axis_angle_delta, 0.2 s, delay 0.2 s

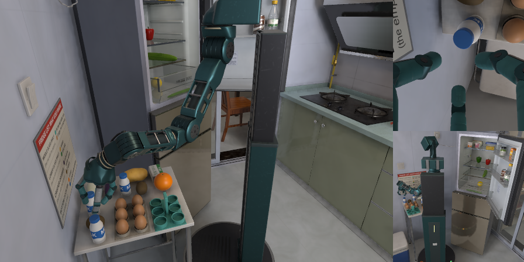R 434 462 991, 27 14 -95, -96 6 -26, 44, tips 0 -31 153, 26 15 152, -26 15 152. Base. Camera 16 1031 1529, 14 -90 -42, -99 -14 -2

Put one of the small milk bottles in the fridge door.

position: 1.2 -1.0 -4.7; rotation: -0.35 -0.64 -0.69 0.7; gripper: 4.4; thumb: 0.0 0.0 0.0; index: 0.0 0.0 0.0; middle: 0.0 0.0 0.0
base: 0.0 0.0 0.0
